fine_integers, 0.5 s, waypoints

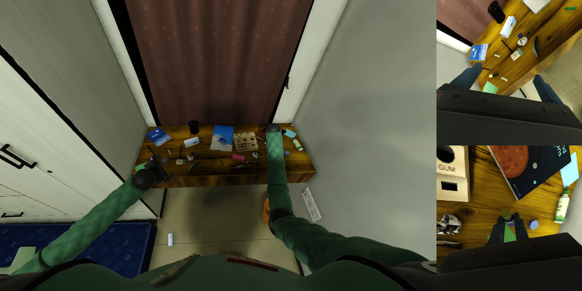R 863 -384 81, 28 -26 -92, 43 -83 36, 20. L 606 281 211, 76 -6 -65, -56 -57 -60, 110. Base. Camera 139 2 912, 65 -1 -76, -1 -100 0
86313,-38406,8075,27087,6994,2987,2041,60605,28148,21107,-22689,12353,-10839,11000,0,0,0

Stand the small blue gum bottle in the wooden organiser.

92017,-30149,10102,28671,3480,10032,0,60584,28137,21117,-22672,12351,-10846,11000,-11,16,1
